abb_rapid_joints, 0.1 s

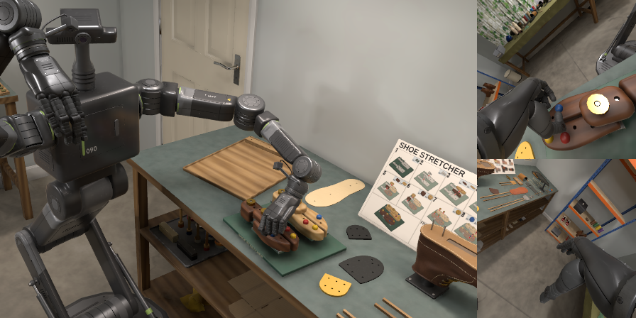R joints 128 48 -64 82 -94 115 -147, 422 -306 578, 0 0 -100, 100 0 0, 96, tips 15 -12 123, 21 106 124, 4 106 125, -13 107 122, -28 104 102. L joints 85 44 -99 60 131 -73 -91, 529 277 82, 0 1 -100, 11 99 1, 14, tips 18 -27 106, 17 -67 108, 6 -43 74, -10 -40 66, -21 -39 59. Torso joints 304. Base. Camera 1285 -775 1022, -58 67 -47, 73 68 6
T_ROB_R: MoveAbsJ [128.0,48.1,-63.7,82.5,-94.2,115.4,-146.8], vmax, fine, tool0;
T_ROB_R: g_MoveTo 96.0;
T_ROB_R: Set_thumb [15.0,-12.0,123.1];
T_ROB_R: Set_index [21.1,105.7,124.2];
T_ROB_R: Set_middle [4.0,106.3,125.3];
T_ROB_R: Set_ring [-12.5,106.7,121.6];
T_ROB_R: Set_little [-28.1,104.4,102.2];
T_ROB_L: MoveAbsJ [85.0,44.2,-98.6,59.6,130.6,-73.3,-91.1], vmax, fine, tool0;
T_ROB_L: g_MoveTo 13.5;
T_ROB_L: Set_thumb [17.6,-26.6,106.4];
T_ROB_L: Set_index [17.4,-66.9,107.6];
T_ROB_L: Set_middle [6.0,-43.3,73.9];
T_ROB_L: Set_ring [-9.6,-40.0,65.7];
T_ROB_L: Set_little [-21.4,-38.5,58.9];
Set_torso [303.7];
Set_base [0.0,0.0,0.0];

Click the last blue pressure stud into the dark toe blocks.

T_ROB_L: MoveAbsJ [84.3,44.0,-98.5,59.2,130.5,-73.0,-91.6], vmax, fine, tool0;
T_ROB_L: g_MoveTo 13.0;
T_ROB_L: Set_thumb [17.6,-27.5,106.0];
T_ROB_L: Set_index [17.6,-66.1,107.6];
T_ROB_L: Set_middle [6.0,-43.5,74.2];
T_ROB_L: Set_ring [-9.7,-40.1,65.1];
T_ROB_L: Set_little [-21.4,-39.4,59.7];
Set_base [-0.1,0.0,0.0];
